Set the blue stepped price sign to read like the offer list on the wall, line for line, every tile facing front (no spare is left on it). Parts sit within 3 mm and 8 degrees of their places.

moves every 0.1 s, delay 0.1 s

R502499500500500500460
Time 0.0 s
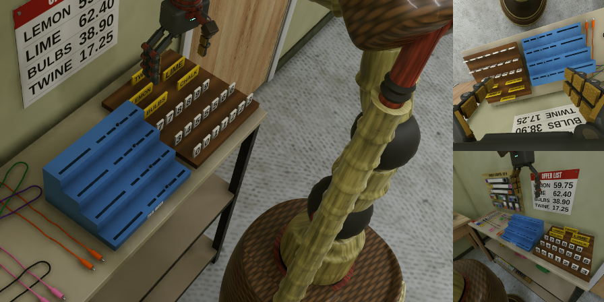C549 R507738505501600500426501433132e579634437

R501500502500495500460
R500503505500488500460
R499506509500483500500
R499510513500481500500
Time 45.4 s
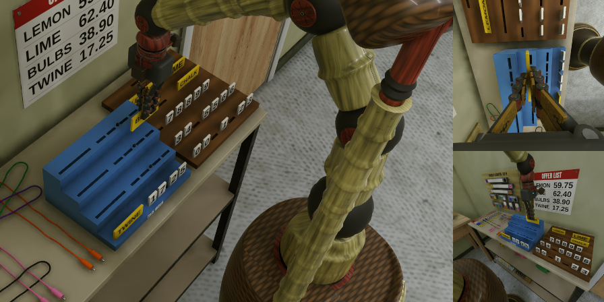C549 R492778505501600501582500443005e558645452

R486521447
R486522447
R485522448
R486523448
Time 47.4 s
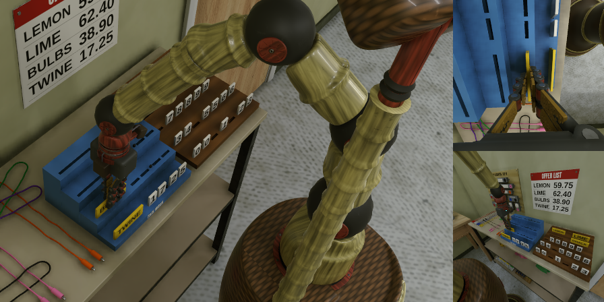C549 R478803460500600500582500443005e542652440

hold
R501499500500500500512
hold
hold
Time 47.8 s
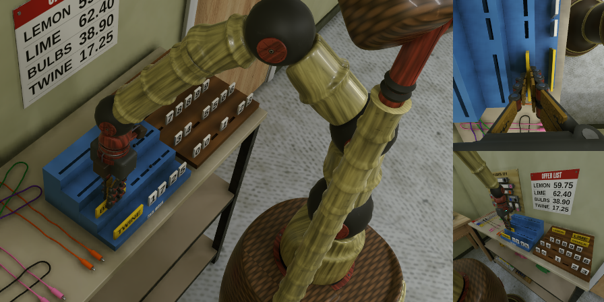C549 R478803460500600500582500443005e542652440

hold
hold
hold
R502497500
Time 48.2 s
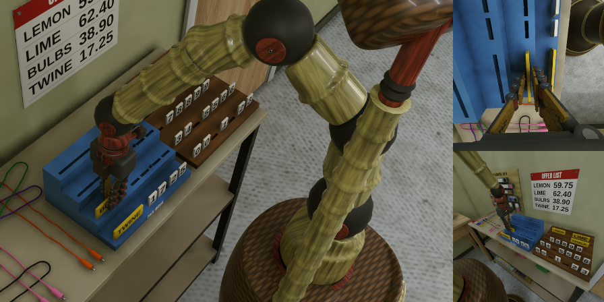C549 R478803460500600500582500443017e542652440

hold
R502492500
R501483500
R504477505
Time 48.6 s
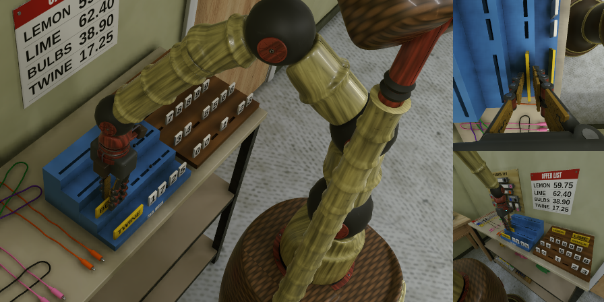C549 R479802460500600500582500443018e543652440

R512480513
R519486522
R524491531
R527495538
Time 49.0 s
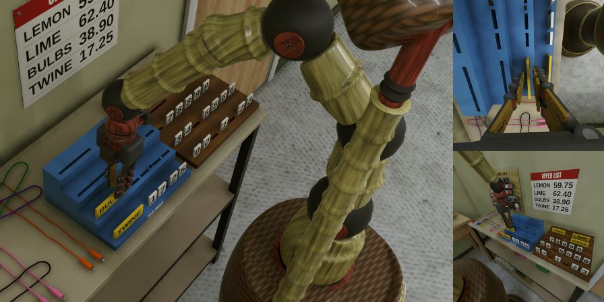C549 R482795465500600500582500443018e549648440

R530499542
R533502544
R534504547
R533507548
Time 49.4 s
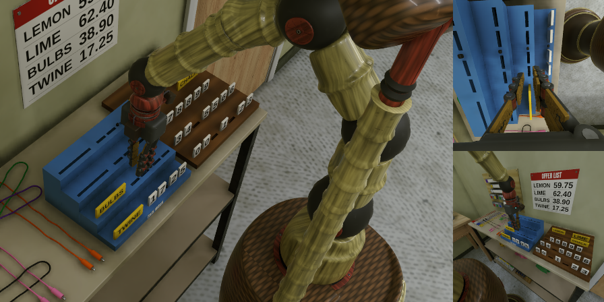C549 R494794482499600499582500443018e555647447

R532509549
R531510548
R529512546
R525512541
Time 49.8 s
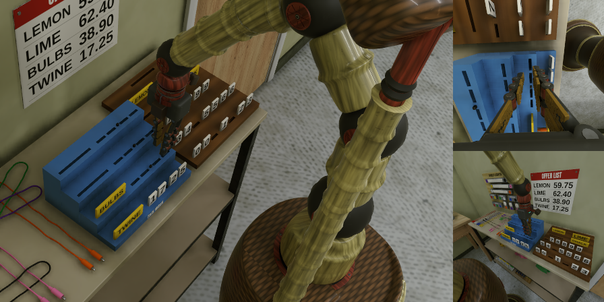C549 R507798502499600499582500443018e558649457

R520512536
R515510529
R510508520
R505504511
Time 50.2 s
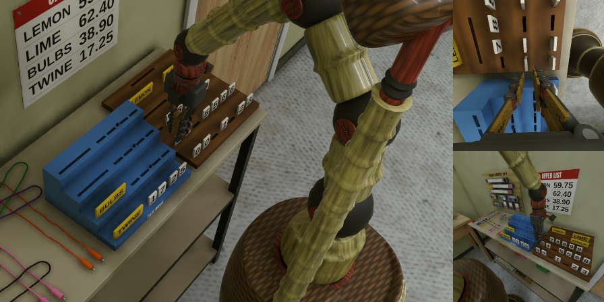C549 R515803518499600499582500443018e558653466

R502501504
R501499501
hold
hold
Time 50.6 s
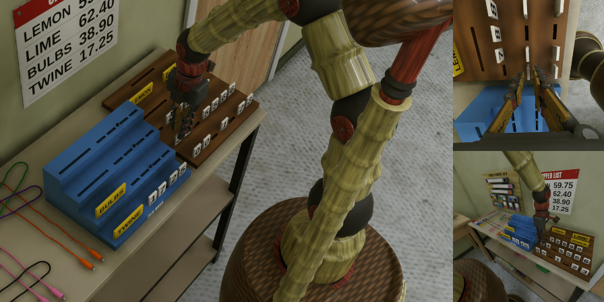C549 R516805521500600500582500443018e558654468

hold
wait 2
R500498500
hold
hold
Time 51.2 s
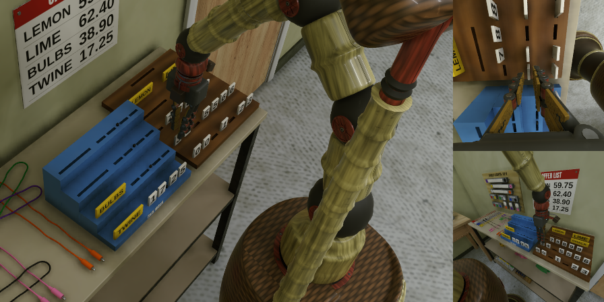C549 R516805521500600500582500443018e558654468

hold
R502512499
R502523499500500499482
R502521499
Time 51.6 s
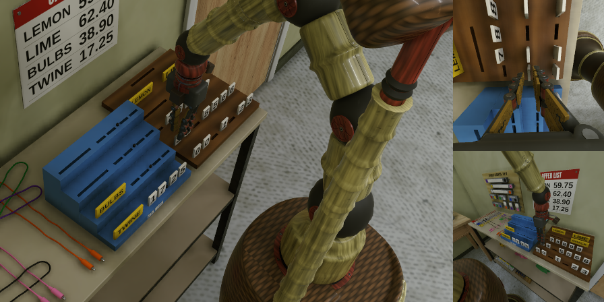C549 R516808521500600500582500443018e557655469

R500509500
R501502500
R502499499
hold
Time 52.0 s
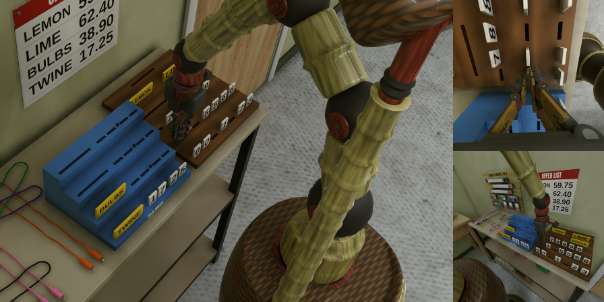C549 R516813521501600500582499443006e554658472

hold
hold
R501497500
R501489500
R500479498
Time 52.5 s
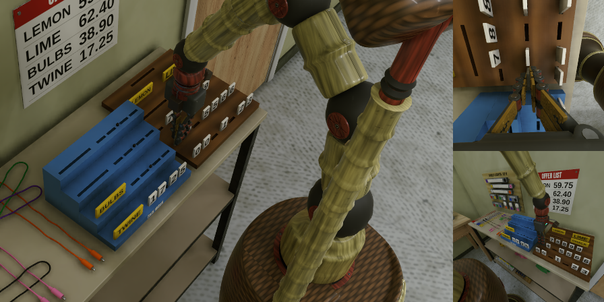C549 R516812521501600500582499443005e554658472

R497469491
R492465482
R486466473
R481471466
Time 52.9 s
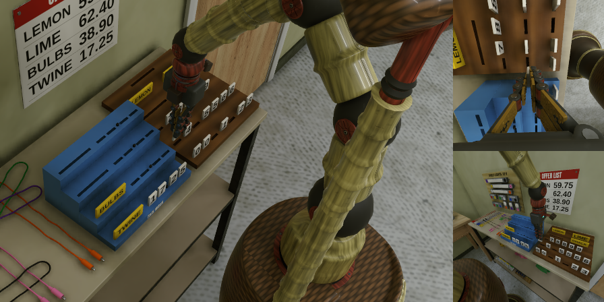C549 R513800516501600501582500443005e558652465

R477481459
R474489455499500501500
R473497452
R473503453
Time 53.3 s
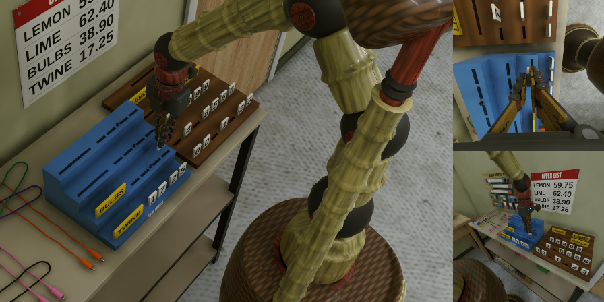C549 R503793499501600501582500443005e559647454

R476507456
R479508462
R485507472
R491506481
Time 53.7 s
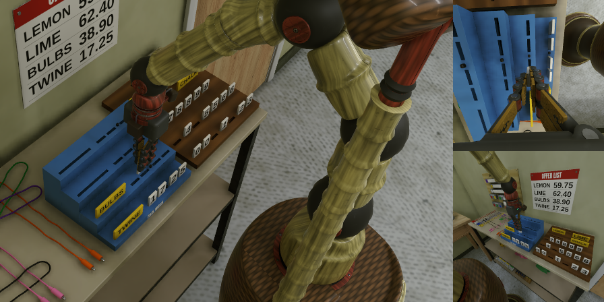C549 R493796482501600501582500443005e554647447

R497503490
hold
R501499500
hold
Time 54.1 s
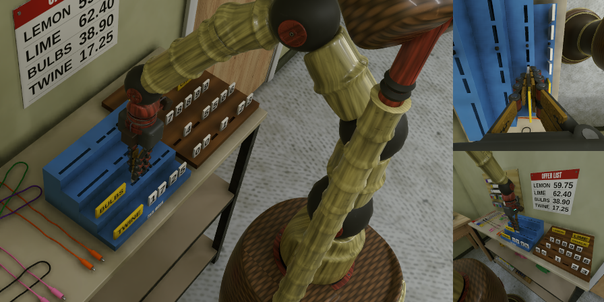C549 R491797478500600500582500443005e552648446

hold
R501502500
R502505500
R502509500
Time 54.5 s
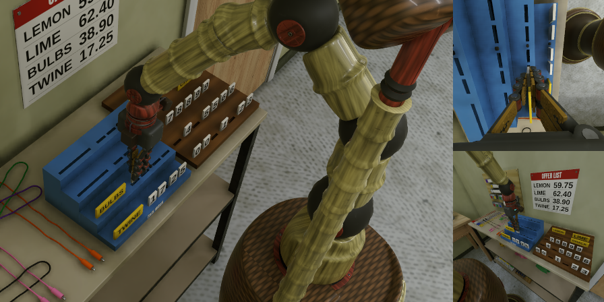C549 R491799478500600500582500443005e551649446

R502510500501500501500
R501509500
R501505500
hold
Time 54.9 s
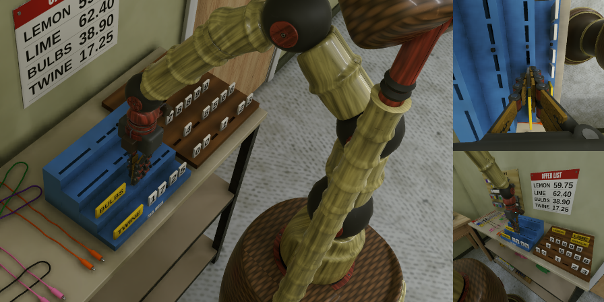C549 R491803478500600501582501443005e549650447

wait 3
R501499500500500500512
hold
R501498500
hold
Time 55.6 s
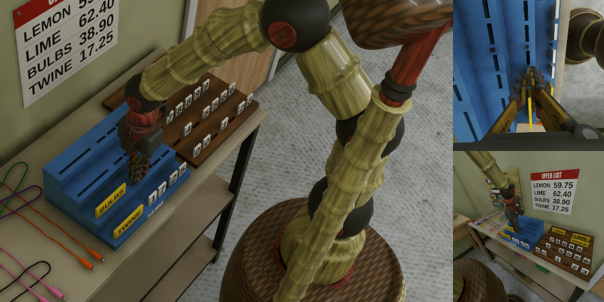C549 R491803478500600501582500443005e549651448

hold
hold
hold
hold
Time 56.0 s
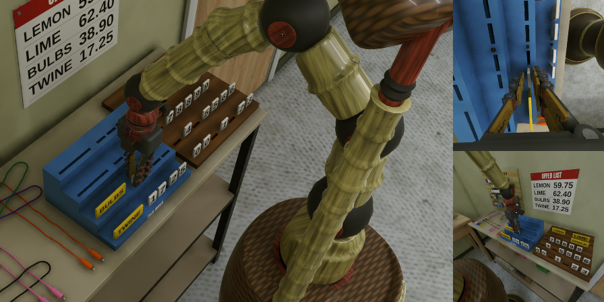C549 R491803478500600501582500443018e549651448

R502493500
R502483500
R505476506
R509477515
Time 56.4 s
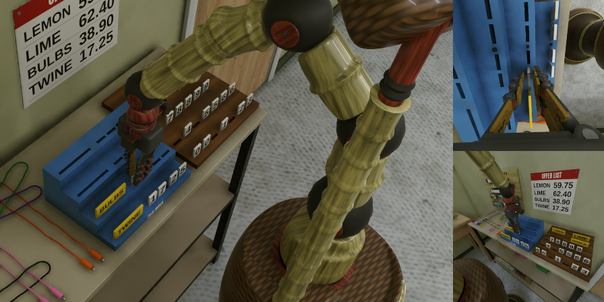C549 R491800479500600501582500443018e551649447

R514483527
R517488538
R519492545
R521495550
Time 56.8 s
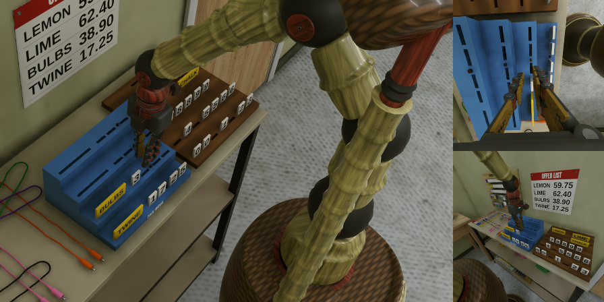C549 R496793489500600500582501443018e556647449

R522499553
R522503554
R521506554
R520510554
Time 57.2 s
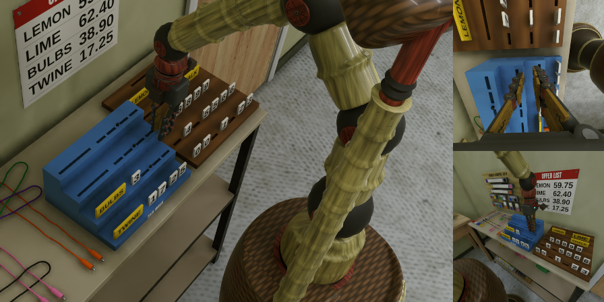C549 R504793510499600500582500443018e558649459

R519513553
R517516551
R515516546
R513515540501500499500
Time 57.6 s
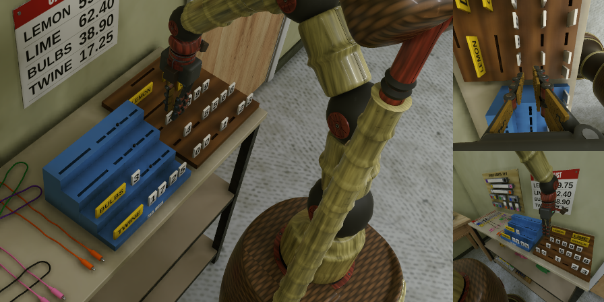C549 R511799532500600499582500443018e557655472

R510512531
R507509522
R504505512
hold
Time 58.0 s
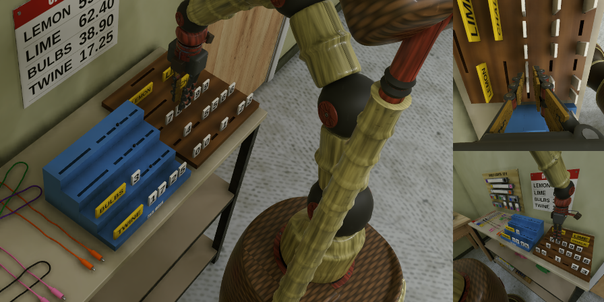C549 R515805546500600499582499443018e556661482

hold
R500498499
hold
R500505500
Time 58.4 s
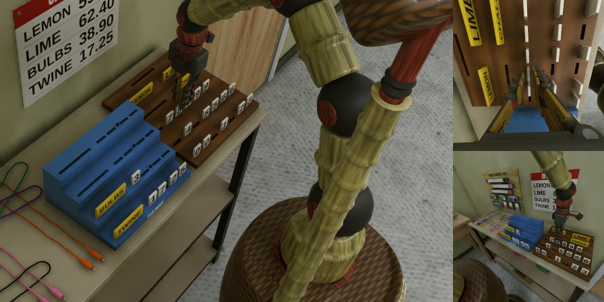C549 R516805547500600500582500443018e556662483

R501518500
R501522499500500500482
R501515499
R500504500
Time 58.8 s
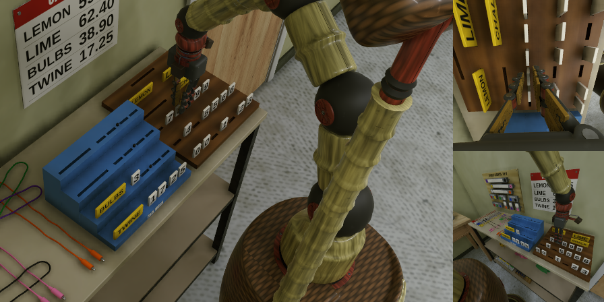C549 R516811548501600500582499443018e554665486

hold
hold
hold
hold
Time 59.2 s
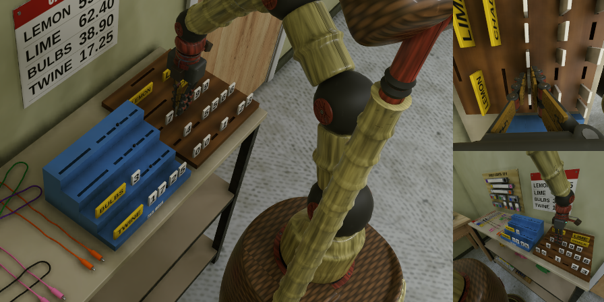C549 R516813548500600500582500443006e554666486

hold
R501493499
R501484499
R502476492
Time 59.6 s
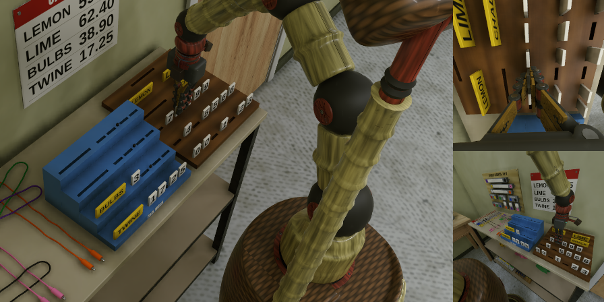C549 R516812548501600500582500443005e554666486

R503473479
R501474466
R496474457
R490477451499500500500
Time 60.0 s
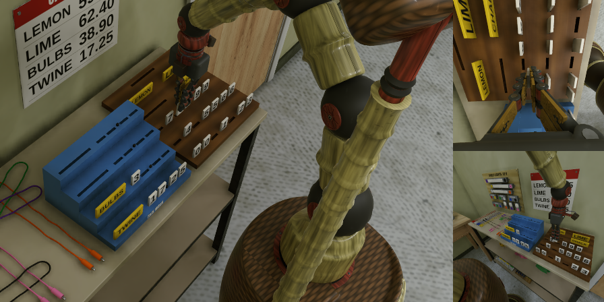C549 R516802540500600501582500443005e557658477

R486481447
R483486446
R481489445
R480494446
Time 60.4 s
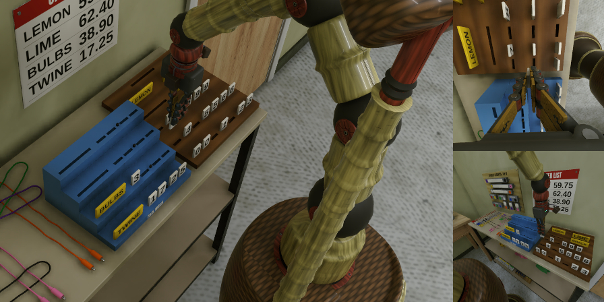C549 R511795519500600501582500443005e559650462

R479499447
R479504451
R481506456
R485508465
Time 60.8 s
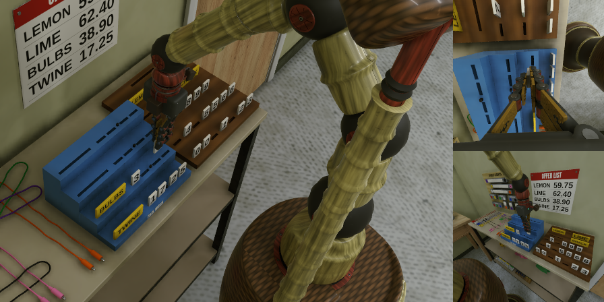C549 R502794497501600501582500443005e558647452

R490508476
R495506487
R498502495
hold
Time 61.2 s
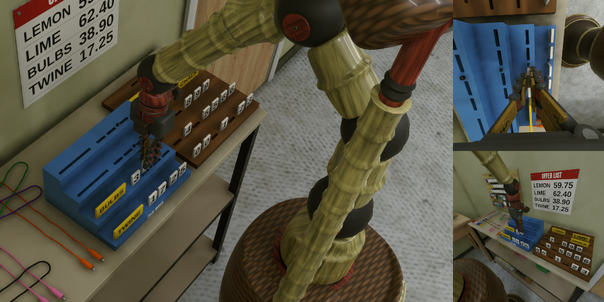C549 R497797487501600501582500443005e554648449

hold
hold
R502501500
R502505500
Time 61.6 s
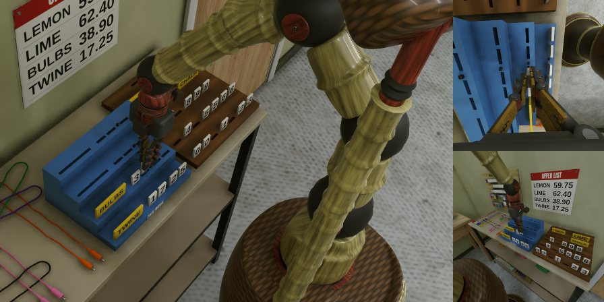C549 R497798486500600500582500443005e554648449

R502509500500500501500
R502511500
R502509500
R501505500
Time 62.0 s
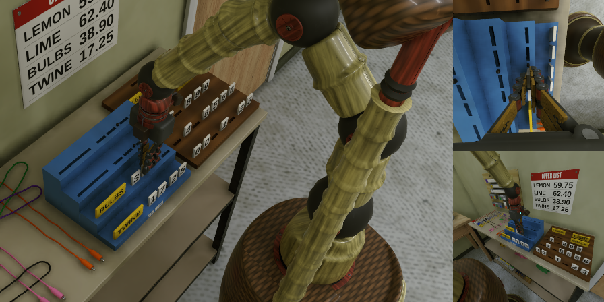C549 R497802486500600500582500443005e552650450

R501501500
hold
hold
R501500500500500500512
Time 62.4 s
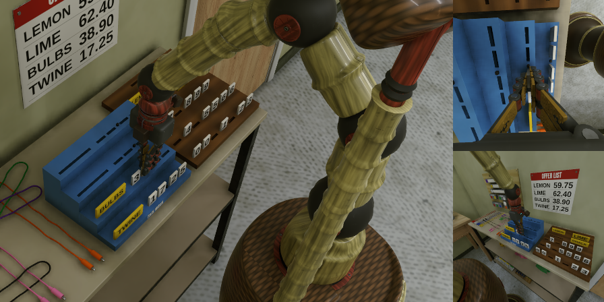C549 R497803486500600500582500443005e552651451

hold
R501499500
hold
hold
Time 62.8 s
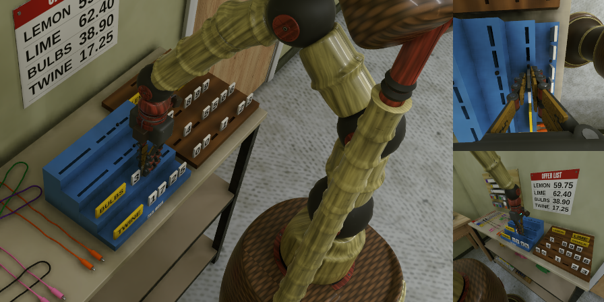C549 R497803486500600500582500443014e551651451

R502498499
R502496499
R502487500
R503478502
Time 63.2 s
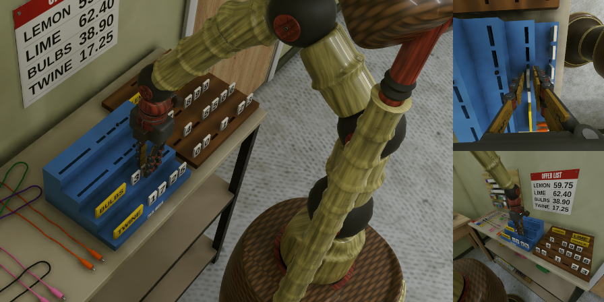C549 R497802486500600500582500443018e552650451

R509477513
R516481527
R521487542
R523492551
